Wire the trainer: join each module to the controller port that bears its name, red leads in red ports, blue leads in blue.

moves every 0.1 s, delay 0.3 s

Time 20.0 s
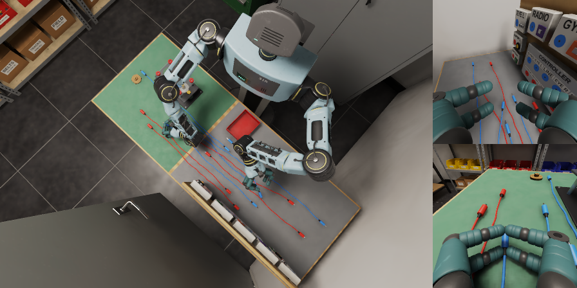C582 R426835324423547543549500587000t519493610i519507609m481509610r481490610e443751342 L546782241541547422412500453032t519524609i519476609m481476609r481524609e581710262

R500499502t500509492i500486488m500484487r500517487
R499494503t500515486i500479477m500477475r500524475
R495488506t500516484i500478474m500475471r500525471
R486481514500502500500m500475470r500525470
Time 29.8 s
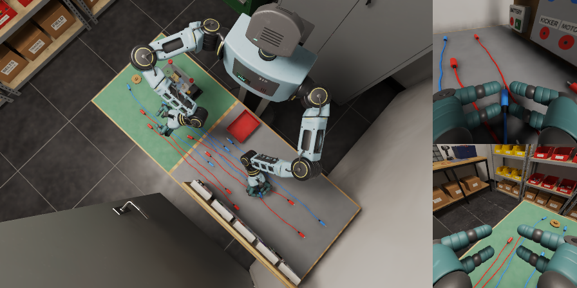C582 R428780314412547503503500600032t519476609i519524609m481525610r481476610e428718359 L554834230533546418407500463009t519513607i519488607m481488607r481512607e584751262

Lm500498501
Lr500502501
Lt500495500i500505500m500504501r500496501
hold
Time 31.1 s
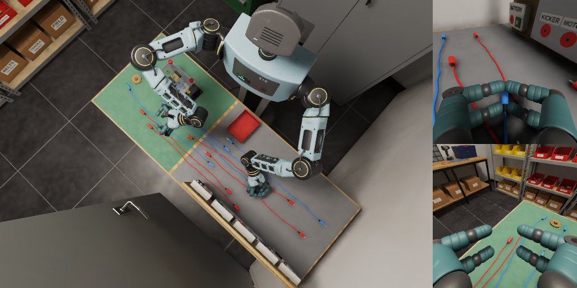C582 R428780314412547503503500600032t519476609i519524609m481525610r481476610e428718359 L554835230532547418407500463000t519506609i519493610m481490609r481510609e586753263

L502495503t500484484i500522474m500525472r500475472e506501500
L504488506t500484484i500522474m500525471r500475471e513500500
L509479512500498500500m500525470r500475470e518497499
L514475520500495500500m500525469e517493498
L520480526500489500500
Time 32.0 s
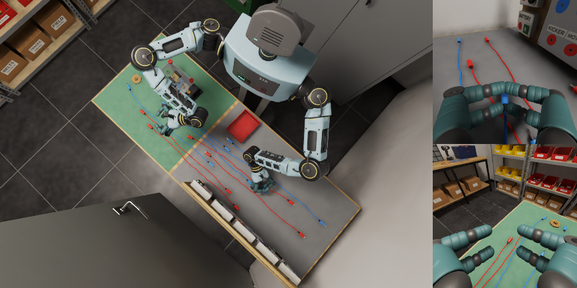C582 R428780314412547503504500600032t519476609i519524609m481525610r481476610e428718359 L559828237538547421410500457000t519504606i519496607m481491609r481509609e592752263

L523500534500478499500e492503501
L522504532500481500500e491501500
L520510529500485500500e491504501
L517517524500490500500
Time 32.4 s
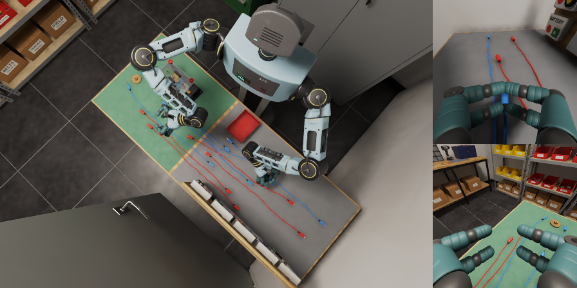C582 R428780314412547503504500600032t519476609i519524609m481525610r481476610e428718359 L567827248557547432424500435000t519504606i519496607m481491609r481509609e592754264

L513521518
L508518511
L504512506t500486486m500525470
L501506503t500491491i500516483m500520479r500480479
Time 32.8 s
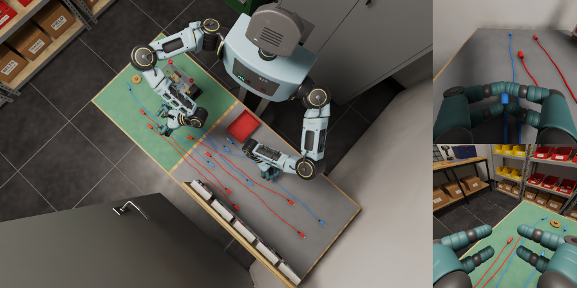C582 R428780314412547503503500600032t519476609i519524609m481525610r481476610e428718359 L574831258567547442435500424000t519504606i519496607m481491609r481509609e590756264

Lt500501498i500503495m500507492r500493492
Lt500509502i500491501m500496499r500505499
Lt500509502i500489502m500494500r500507500
Lt500507503i500491503m500493501r500507501
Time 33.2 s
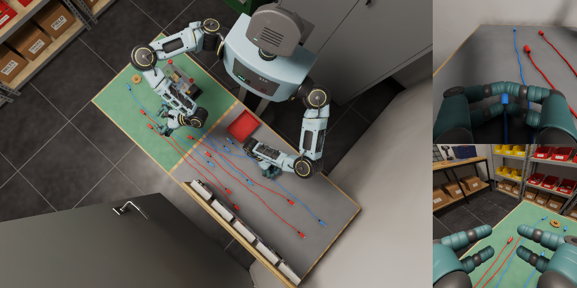C582 R428780314412547503503500600032t519476609i519524609m481525610r481476610e428718359 L575835260568547443436500423000t519505607i519496607m481491609r481509609e589759265

Lm500494501r500505501
Lm500495501
Lr500502501
Lm500498501
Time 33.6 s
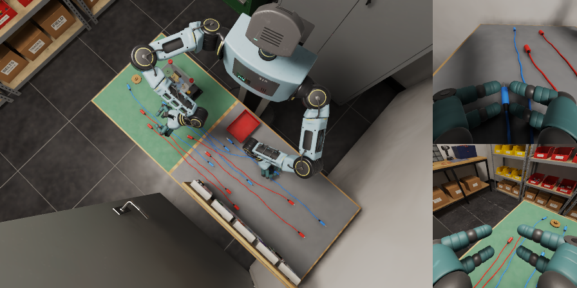C582 R428780314412547503504500600032t519476609i519524609m481525610r481476610e428718359 L575835260568547443436500423012t519514609i519486609m481486608r481515609e589759265

hold
L501495500m500500501
L501490500t500507500i500493500m500493501r500507501
L502482499t500510500i500491500m500492500r500509500
L503475496i500492500m500494500r500507500e504480492
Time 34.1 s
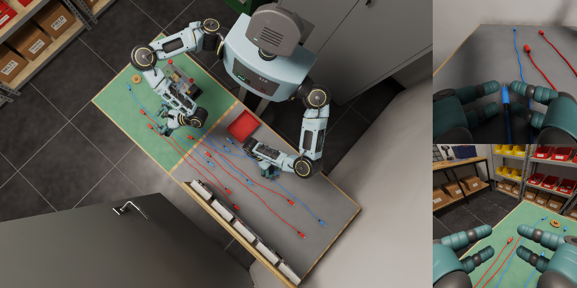C582 R428780314412547503503500600032t519476609i519524609m481525610r481476610e428718359 L575835260568547443436500423013t519515609i519485609m481483609r481517609e589759265

L506467490r500503500e506471490
L507464486e509465489
L508468486
L506476489
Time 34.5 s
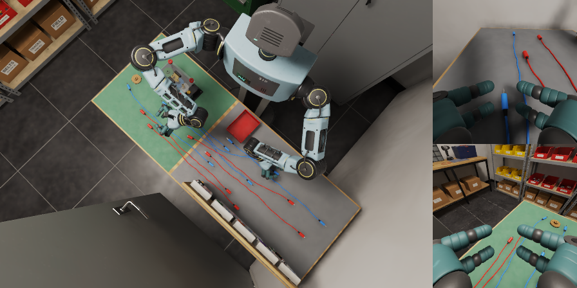C582 R428780314412547503503500600032t519476609i519524609m481525610r481476610e428718359 L576829259567547443435500424030t519524609i519477609m481476609r481524610e591756264

L504485494
hold
hold
hold
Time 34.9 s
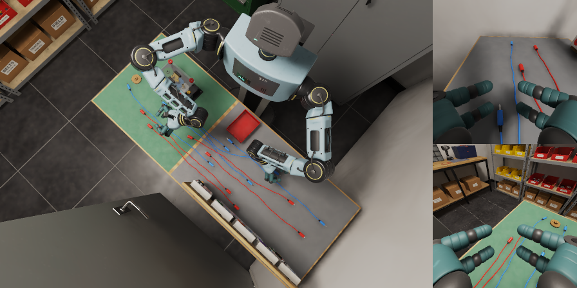C582 R428780314412547503503500600032t519476609i519524609m481525610r481476610e428718359 L578819254567547443436500424032t519525609i519476609m481476609r481524610e595745261

hold
R507507500500502500500e506499489 L502502496
R514516497500504500500e514500476 L505503491
R523528494500507500500e524504461 L508505483500501500500
R530537491500509500500e531512454 L510507477
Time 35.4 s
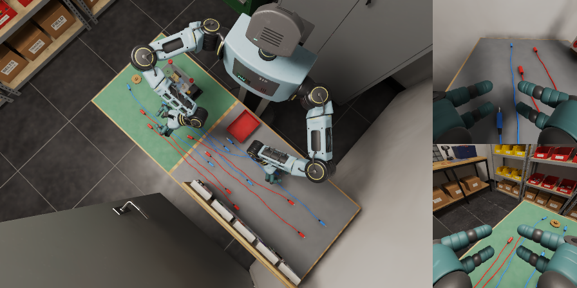C582 R428780314412547503504500600032t519476609i519524609m481525610r481476610e428718359 L578818253568547443436500423032t519525609i519476609m481476609r481524610e596744261

R535544490500511500500e538521451 L511508473500502500500
R538548489500512499500e537533457 L511509471500502500500
R540550489499512499500e537542463 L511508471500502500500e505496500
R540551490499512499500 L511508471500502500500e506498501
